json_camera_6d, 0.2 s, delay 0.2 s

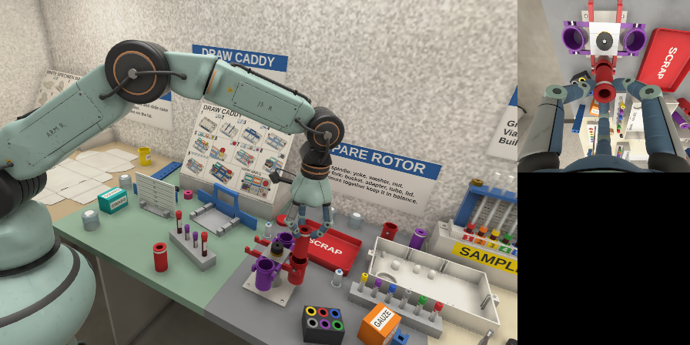R 108 136 684, -7 89 44, 84 -19 52, 28, tips 0 -21 146, 20 11 147, -19 12 146. Base. Camera 1474, 8 -89 -44
{"arm": {"position": [0.108, 0.136, 0.684], "rotation": [-0.546, -0.404, 0.734, 0.835, -0.189, 0.517], "gripper": 0.028, "thumb": [0.000, -0.021, 0.146], "index": [0.020, 0.011, 0.147], "middle": [-0.019, 0.012, 0.146]}, "base": [0.000, 0.000, 0.000]}

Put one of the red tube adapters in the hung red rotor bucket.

{"arm": {"position": [0.108, 0.141, 0.686], "rotation": [-0.545, -0.404, 0.734, 0.835, -0.189, 0.516], "gripper": 0.014, "thumb": [0.000, -0.010, 0.141], "index": [0.007, 0.003, 0.140], "middle": [-0.006, 0.004, 0.140]}, "base": [0.000, 0.000, 0.000]}
